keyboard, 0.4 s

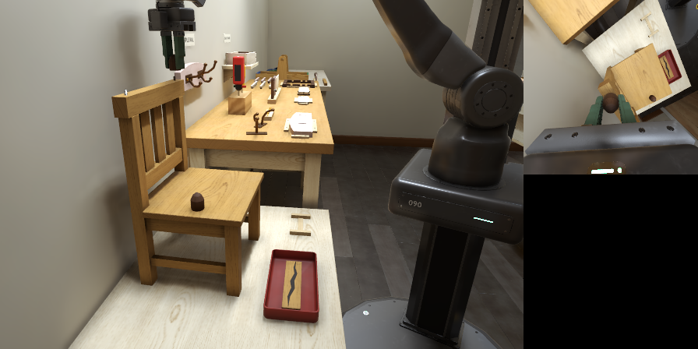R -209 68 901, 1 100 0, 81 -1 -59, 27. Base. Camera 531, 0 37 93, 100 -1 0

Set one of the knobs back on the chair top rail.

> a3 f7 w1 x17
